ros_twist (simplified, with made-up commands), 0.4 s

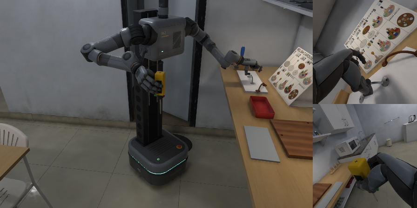R 472 -380 266, 71 51 -49, 61 -79 7, 36, tips 23 19 124, 26 71 125, 6 70 124, -14 68 121. L 464 528 95, 19 46 -87, -66 -59 -46, 33, tips 17 -13 111, 27 -81 115, 6 -44 75, -13 -40 66. Base. Camera 1212 -1021 702, -67 56 -48, 64 77 -1

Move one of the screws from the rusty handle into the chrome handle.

right_twist: {linear: {x: 0.000, y: 0.000, z: 0.000}, angular: {x: 0.00, y: 0.00, z: 0.00}}
right_gripper: {position: 0.021}
right_thumb: {thumb_x: 0.000, thumb_y: 0.000, thumb_z: 0.000}
right_index: {index_x: 0.000, index_y: 0.000, index_z: 0.000}
right_middle: {middle_x: 0.000, middle_y: 0.000, middle_z: 0.000}
right_ring: {ring_x: 0.000, ring_y: 0.000, ring_z: 0.000}
left_twist: {linear: {x: 0.081, y: -0.082, z: -0.009}, angular: {x: -0.31, y: 0.26, z: -0.49}}
left_gripper: {position: 0.009}
left_thumb: {thumb_x: 0.000, thumb_y: -0.034, thumb_z: 0.000}
left_index: {index_x: -0.002, index_y: 0.035, index_z: 0.001}
left_middle: {middle_x: 0.000, middle_y: 0.000, middle_z: 0.000}
left_ring: {ring_x: 0.000, ring_y: 0.000, ring_z: 0.000}
cmd_vel: {linear: {x: 0.000, y: 0.000}, angular: {z: 0.000}}
